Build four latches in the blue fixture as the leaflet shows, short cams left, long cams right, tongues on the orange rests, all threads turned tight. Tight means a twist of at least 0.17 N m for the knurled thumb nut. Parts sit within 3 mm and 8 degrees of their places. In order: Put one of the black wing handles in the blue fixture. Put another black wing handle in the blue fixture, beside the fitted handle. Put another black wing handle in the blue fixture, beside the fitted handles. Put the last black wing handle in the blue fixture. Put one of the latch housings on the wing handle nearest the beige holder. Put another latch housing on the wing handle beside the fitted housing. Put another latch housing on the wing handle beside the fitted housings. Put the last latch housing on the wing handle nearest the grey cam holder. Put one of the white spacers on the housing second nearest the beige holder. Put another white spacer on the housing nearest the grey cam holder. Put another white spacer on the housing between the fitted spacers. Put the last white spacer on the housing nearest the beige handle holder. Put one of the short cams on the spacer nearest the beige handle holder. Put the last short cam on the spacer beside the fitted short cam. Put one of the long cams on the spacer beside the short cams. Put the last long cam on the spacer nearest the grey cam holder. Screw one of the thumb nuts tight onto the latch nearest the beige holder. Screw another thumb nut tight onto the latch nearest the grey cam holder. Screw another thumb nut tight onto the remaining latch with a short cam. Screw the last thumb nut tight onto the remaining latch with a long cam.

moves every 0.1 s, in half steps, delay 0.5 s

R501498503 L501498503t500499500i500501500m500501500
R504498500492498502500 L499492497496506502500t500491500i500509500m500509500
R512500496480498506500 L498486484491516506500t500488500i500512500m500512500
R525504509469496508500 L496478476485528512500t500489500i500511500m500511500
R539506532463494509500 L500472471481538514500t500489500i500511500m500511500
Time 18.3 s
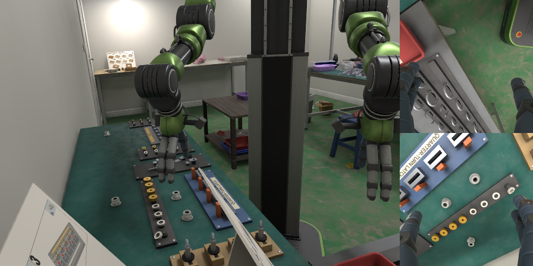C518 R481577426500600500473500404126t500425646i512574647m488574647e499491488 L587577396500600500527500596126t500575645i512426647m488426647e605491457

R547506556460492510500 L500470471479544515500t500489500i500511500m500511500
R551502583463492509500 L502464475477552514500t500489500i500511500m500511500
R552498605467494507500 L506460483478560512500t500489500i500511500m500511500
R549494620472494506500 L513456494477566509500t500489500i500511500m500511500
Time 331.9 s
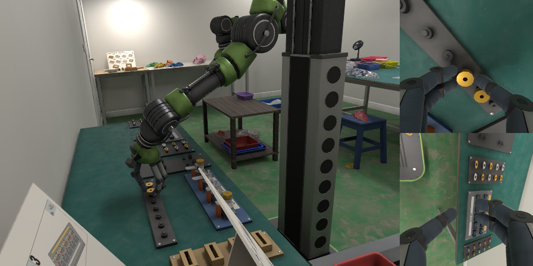C518 R514549574458588478422452460026t500478645i512521647m488521647e599492621 L458605447501600499412501547024t500521646i512480647m488481647e538501468

Lt500491496i500505497m500507497
Lt500493497i500504498m500505498
Lt500494498
Lm500506498
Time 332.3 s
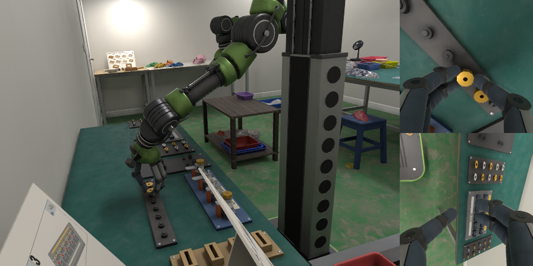C518 R514549574458588478422452460026t500478645i512521647m488521647e599492621 L458605447501600499412501547018t500518646i512483647m488484648e538501468

Li500505498
L500494500
L500476500
L503450500500498500500i500505499
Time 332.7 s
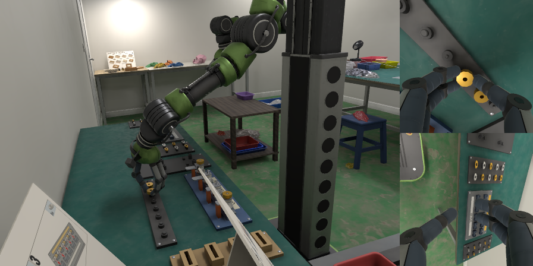C518 R514549574458588478422452460026t500478645i512521647m488521647e599492621 L457605447501600499412501547016t500517645i512483646m488484647e538501468

L516414499500494500500t500493498
L531390495500488500500m500507498
L553380491500480500500t500492497i500506498
L572384484500472497500i500507498m500508497
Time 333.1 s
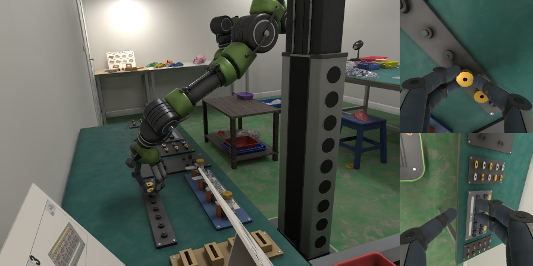C518 R514549574458588478422452460026t500478645i512521647m488521647e599492621 L458605447501600499412501547016t500517645i512483646m488484647e539501468

L593402479500460497500
L608424475501452498500
L623456474501444498500
L630484471500440500500
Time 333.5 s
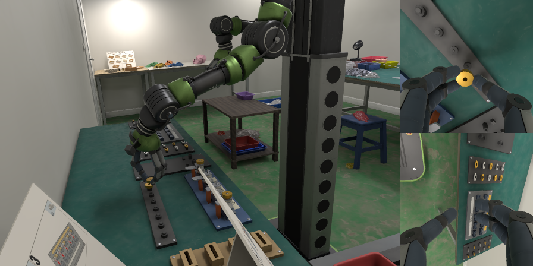C518 R514549574458588478422452460026t500478645i512521647m488521647e599492621 L459593446501600499410501544016t500517645i512483647m488484647e548507472

L632514472498438499500
L624538472498440499500
L606564477498448499500
L584580481498458499500
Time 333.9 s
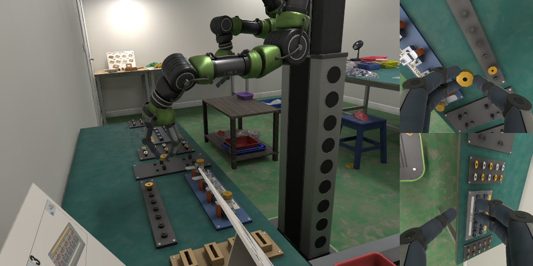C518 R514549575458588478422452460026t500478645i512521647m488521647e599492621 L473576443501600499403502525016t500517645i512483647m488485647e565512479

L554576489498472499500
L528560495
L511534498500494500500
hold
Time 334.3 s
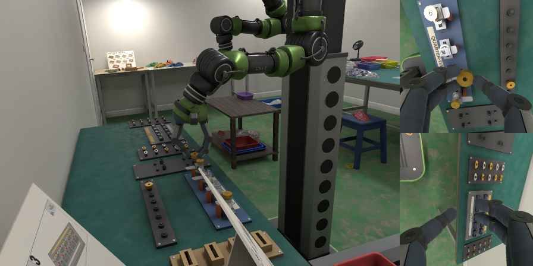C518 R514549575458588478422452460026t500478645i512521647m488521647e599492621 L497577438501600500401501486016t500517645i512483647m488485647e586514490

hold
hold
hold
L500500500500500497500
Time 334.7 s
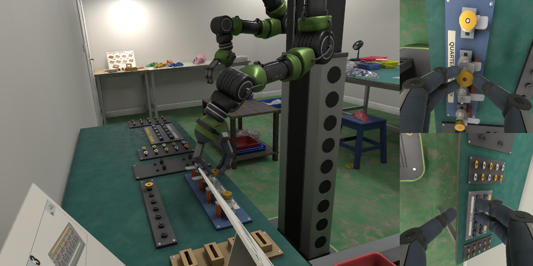C518 R514549575458588478422452460026t500478645i512521647m488521647e599492621 L505588436502600500404502471016t500517645i512483647m488485647e588514492

L500504500498500496500
L497506500498500496500
L499508502500500497500
L500510500
L500510500
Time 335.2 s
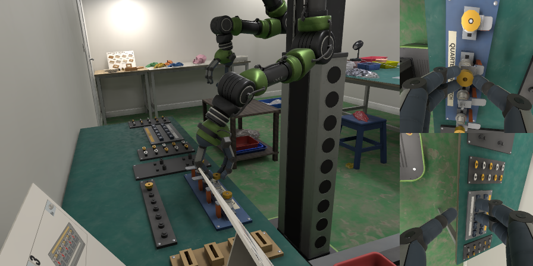C518 R514549575458588478422452460026t500478645i512521647m488521647e599492621 L506590436502600501405502470016t500517645i512483647m488485647e588514492

L500512500
L502510501
L502508501
hold
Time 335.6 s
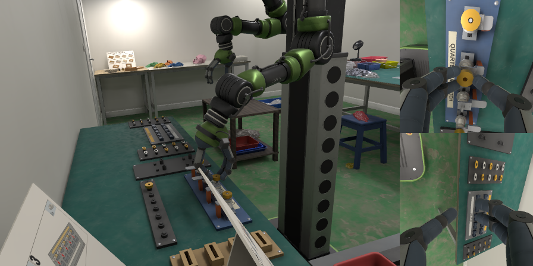C518 R514549575458588478422452460026t500478645i512521647m488521647e599492621 L506591436504600500405504470016t500517645i512483647m488485647e588514491

hold
hold
hold
hold
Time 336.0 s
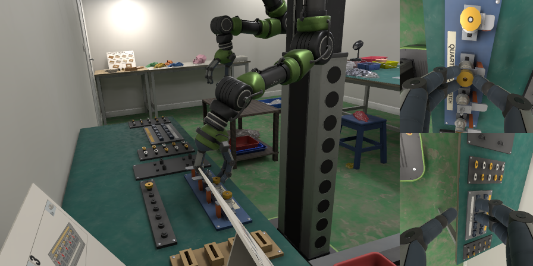C518 R514549575458588478422452460026t500478645i512521647m488521647e599492621 L506593436504600500405504470016t500517645i512483647m488485647e587514491

L501502498
hold
hold
L500500500
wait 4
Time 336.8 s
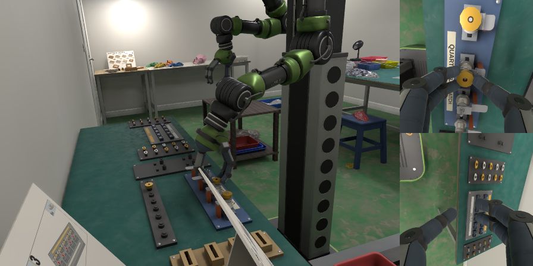C518 R514549575458588478422452460026t500478645i512521647m488521647e599492621 L506594436504600500405504470016t500517645i512484646m488485647e587514491

hold
L500500500500532503500
L500500500502566504500
L500500500502602504500
L499500502502622504500
L499498502502634501500
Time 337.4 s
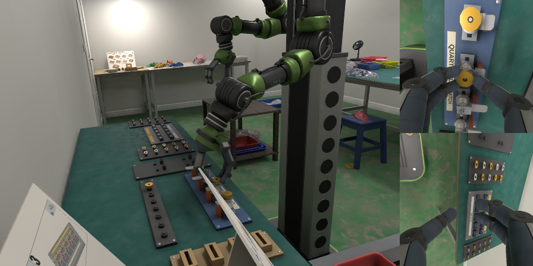C518 R514549575458588478422452460026t500478645i512521647m488521647e599492621 L506594436504600500405504470016t500517645i512484647m488485647e587514491

L499500502502638501500
L502498501502640501500
L502498501503640500500
L502498501503640500500
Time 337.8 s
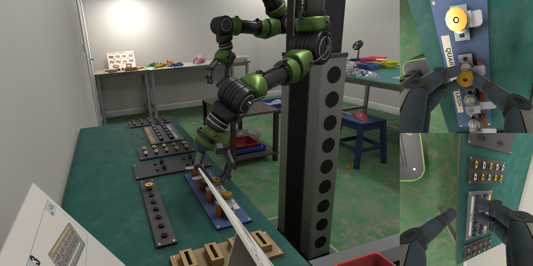C518 R514549575458588478422452460026t500478645i512521647m488521647e599492621 L506594436503600500400503500016t500517645i512484646m488485646e585514490

L502498501501640498500
L503498502500640500500
L504500501497640500500
L504500501490640503500
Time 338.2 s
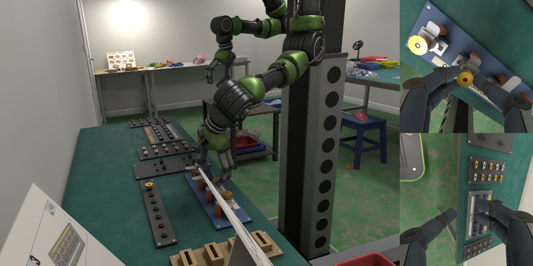C518 R514549575458588478422452460026t500478645i512521647m488521647e599492621 L506594436502600498429503571016t500517645i512484646m488485646e577514483

L504500501487640505500
L504500501489640502500
L503498500491640496500
L502498497498640489500
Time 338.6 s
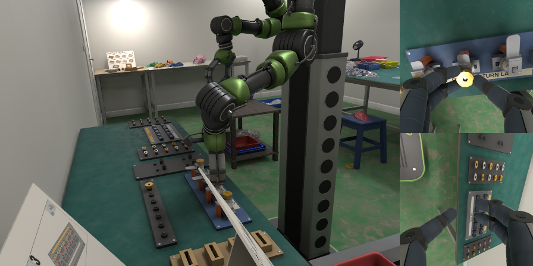C518 R514549574458588478422452460026t500478645i512521647m488521647e599492621 L506594436499600497504503600016t500517645i512484647m488485646e568513475

L499498494501640484500t500493498i500508497m500507498
L499500494501640484500
L500500497500640490500
L501498498498640496500
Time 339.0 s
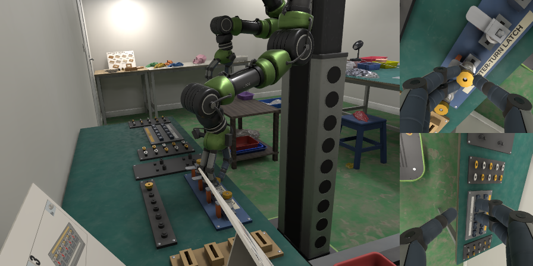C518 R514549574458588478422452460026t500478645i512521647m488521647e599492621 L507594436492600495575510566016t500517645i512483647m488485646e565512475

L501498498498640499500
L501498498497640500500
L500500497497640500500
L500500497497640500500
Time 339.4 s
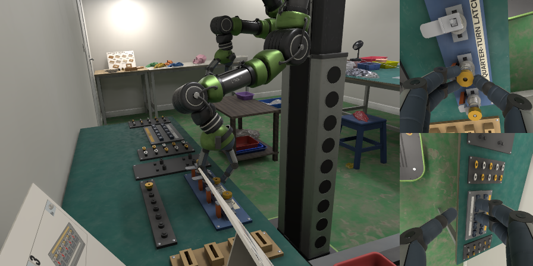C518 R514549574458588478422452460026t500478645i512521647m488521647e599492621 L506594436496600501599504490016t500517645i512484646m488485647e563512477

L498500499499638502500
L500498500499634502500
L500500500500628503500
L500500500499618504500
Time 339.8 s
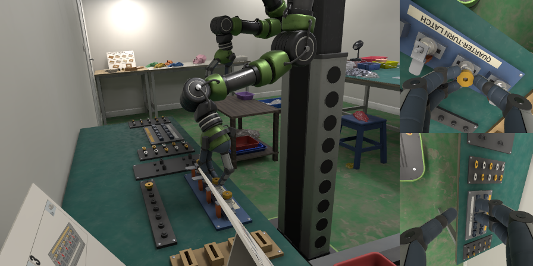C518 R514549575458588478422452460026t500478645i512521647m488521647e599492621 L506594435499600503561503421016t500517645i512484646m488485647e571514483

L497500500499608504500
L497498498498578506500
L498498499499544504500
hold
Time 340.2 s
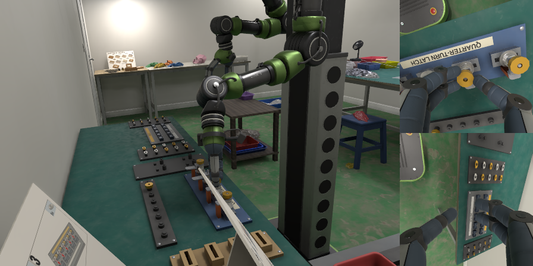C518 R514549575458588478422452460026t500478645i512521647m488521647e599492621 L506594435502600503484503401016t500517645i512484646m488485647e582514488

hold
hold
hold
Lt500495499i500504499m500504499
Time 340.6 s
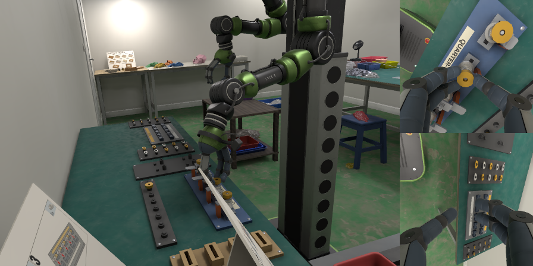C518 R514549575458588478422452460026t500478645i512521647m488521647e599492621 L506594436503600501429503430016t500517645i512484646m488485647e588514491

L500500500500492500500t500499500i500501500m500501500
L500500500500464500500t500501500i500499500m500499500
L503500500500432500500t500502500i500498500m500498500
L503500500498400499500t500503500i500496500m500497500
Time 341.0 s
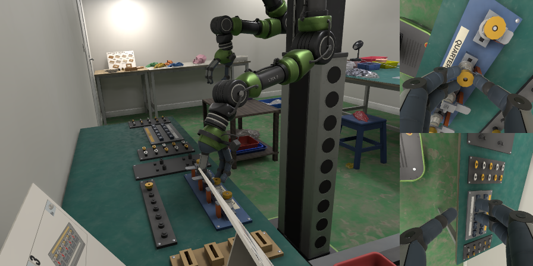C518 R514549575458588478422452460026t500478645i512521647m488521647e599492621 L506594435502600501424502435016t500517645i512484646m488485647e588514491

L502498497498380499500t500503500m500497500
L501498498497368500500
L500496497497360500500m500497500
L501498498498358499500
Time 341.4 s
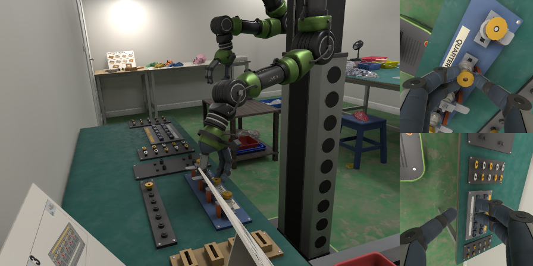C518 R514549575458588478422452460026t500478645i512521647m488521647e599492621 L506594435501600502428502431018t500519646i512483647m488484647e588514491

L503498500498356499500i500499500
L502500501500356497500
L502500504501356498500
L502498504501356498500
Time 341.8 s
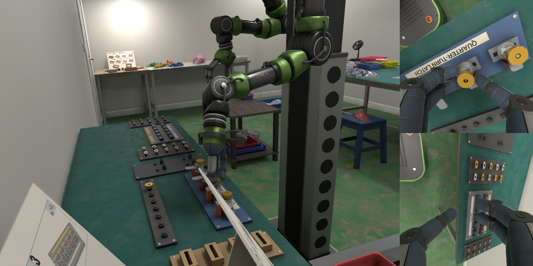C518 R514549575458588478422452460026t500478645i512521647m488521647e599492621 L506594435500600503483503402025t500522646i512480647m488481647e584514488

L504498505502356501500
L504498505500358507500
L504500505500358514500
L504500505500358514500
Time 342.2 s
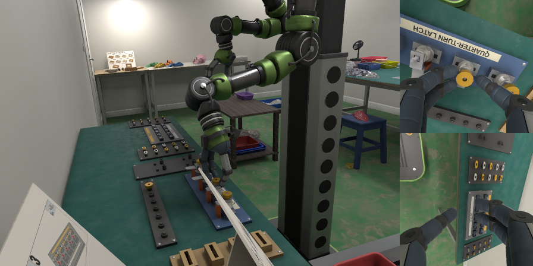C518 R514549575458588478422452460026t500478645i512521647m488521647e599492621 L506594435498600501569502428026t500522646i512479647m488479647e569513481

L504498505505356511500
L500498503509356501500
L499498502515358493500
L497498500516358491500
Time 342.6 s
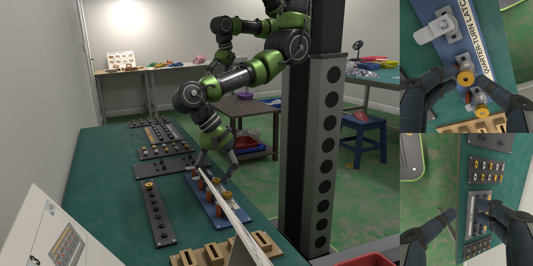C518 R514549574458588478422452460026t500478645i512521647m488521647e599492621 L506594436496600498600504493027t500522646i512479647m488479647e564512477

L497498500511358495500
L499498502506358499500
L500498503503358500500
L500498503502358501500
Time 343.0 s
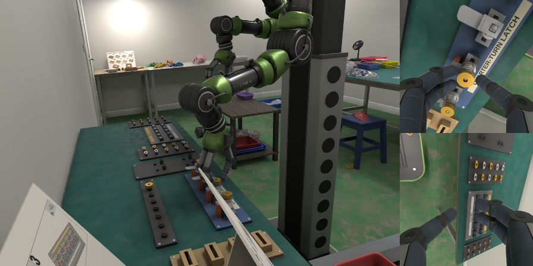C518 R514549575458588478422452460026t500478645i512521647m488521647e599492621 L506594436493600494571510570027t500522646i512479647m488479647e565512475

L500498500500356500500
L500498500499356502500
L498498499499356502500
L500500497496362502500
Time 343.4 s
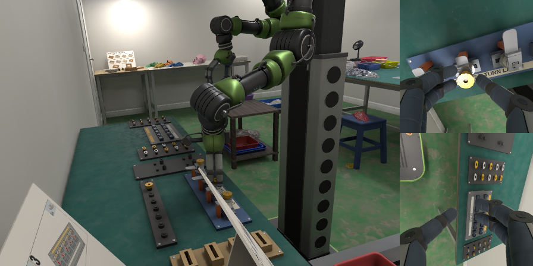C518 R514549574458588478422452460026t500478645i512521647m488521647e599492621 L506594436500600497496503600027t500522646i512479647m488479647e568512475

L500500497496368502500
L501498498496378502500
L500498497496388502500
L500498497496414502500
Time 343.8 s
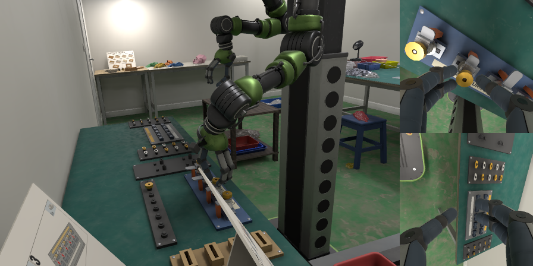C518 R514549575458588478422452460026t500478645i512521647m488521647e599492621 L506594436503600499423503564027t500522646i512479647m488479647e578514483

L498498499496448502500
hold
hold
hold
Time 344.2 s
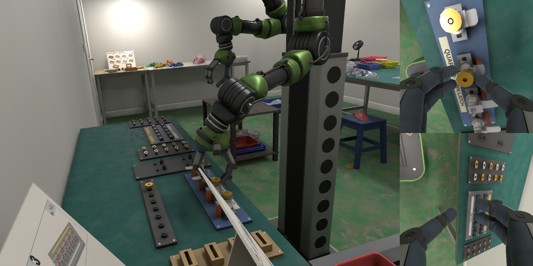C518 R514549575458588478422452460026t500478645i512521647m488521647e599492621 L506594436503600501401503490027t500522646i512479647m488479647e585514490

hold
Lt500495500i500504500m500505500
Lt500494500i500505500m500506500
L500500500t500494500i500505500m500506500
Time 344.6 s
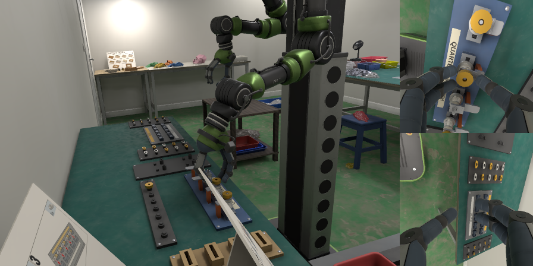C518 R514549575458588478422452460026t500478645i512521647m488521647e599492621 L506594435502600501412502453027t500522646i512479647m488479647e588514491

Lt500494500i500505500m500506500
Lt500497499i500502499m500503499
Lt500494497i500504498m500505497
Lt500491496i500507497m500508496
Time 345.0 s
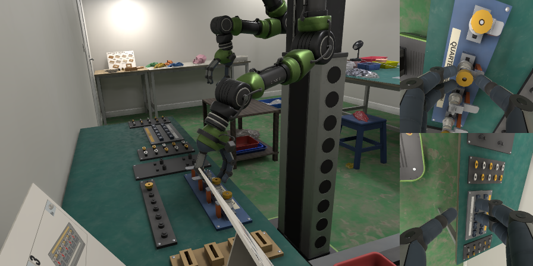C518 R514549575458588478422452460026t500478645i512521647m488521647e599492621 L505594436502600500412502453023t500520646i512480647m488481647e588514492

hold
L500498500500504500500
L502498501501530498500
L502500501501562498500
L500500503502594501500
L500500503502614501500
